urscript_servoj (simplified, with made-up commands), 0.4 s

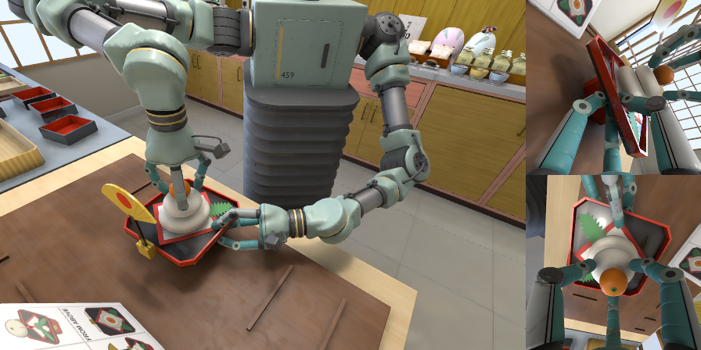R joints 117 56 -121 118 126 -90 133, 427 -294 157, 0 0 -100, 66 -75 0, 56, tips 0 -36 146, 31 17 147, -32 18 146. L joints 48 9 -72 77 -65 36 -89, 459 -227 75, -5 -99 -12, -1 -12 99, 0, tips 0 11 144, 7 -4 149, -1 -5 144. Torso joints 346. Base. Camera 816 -183 515, -77 10 -63, 8 100 5
right: servoj([2.0408, 0.9690, -2.1148, 2.0626, 2.1929, -1.5772, 2.3142])
right: rq_move(154)
right: set_thumb([0.000, -0.036, 0.146])
right: set_index([0.031, 0.017, 0.147])
right: set_middle([-0.032, 0.018, 0.146])
left: servoj([0.8297, 0.1500, -1.2486, 1.3501, -1.1326, 0.6324, -1.5559])
left: rq_move(255)
left: set_thumb([0.000, 0.011, 0.144])
left: set_index([0.007, -0.004, 0.149])
left: set_middle([-0.001, -0.005, 0.144])
set_torso([0.346])
set_base([0.000, 0.000, 0.0000])

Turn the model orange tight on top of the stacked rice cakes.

right: servoj([2.0408, 0.9695, -2.1143, 2.0552, 2.1958, -1.5795, 2.3071])
right: set_index([0.032, 0.018, 0.147])
right: set_middle([-0.031, 0.018, 0.146])
left: servoj([0.8299, 0.1495, -1.2474, 1.3471, -1.1319, 0.6390, -1.5627])
left: rq_move(184)
left: set_thumb([0.000, -0.014, 0.128])
left: set_index([-0.033, 0.019, 0.108])
left: set_middle([0.028, 0.016, 0.112])
set_base([0.000, 0.000, 0.0003])
